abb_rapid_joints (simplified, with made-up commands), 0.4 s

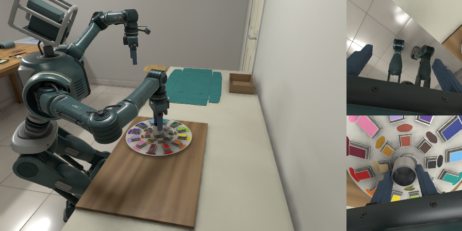R joints 88 55 -77 107 -88 101 46, 441 -253 77, -1 0 -100, -10 100 0, 42. L joints 134 37 -103 101 -54 98 -117, 391 144 251, 0 0 -100, 0 -100 0, 110. Torso joints 256. Base. Camera 290 -1117 607, 21 85 -48, 97 -24 1
T_ROB_R: MoveAbsJ [87.7,54.8,-77.2,106.5,-87.9,101.3,46.2], v10, fine, tool0;
T_ROB_R: g_MoveTo 41.6;
T_ROB_L: MoveAbsJ [133.8,36.9,-102.9,101.0,-53.5,97.6,-117.3], v10, fine, tool0;
T_ROB_L: g_MoveTo 110.0;
Set_torso [255.9];
Set_base [0.0,0.0,0.0];

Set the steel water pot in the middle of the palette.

T_ROB_R: MoveAbsJ [87.3,53.7,-77.4,105.9,-88.5,100.6,46.6], v30, fine, tool0;
T_ROB_R: g_MoveTo 38.3;
Set_base [-0.3,-0.1,0.0];
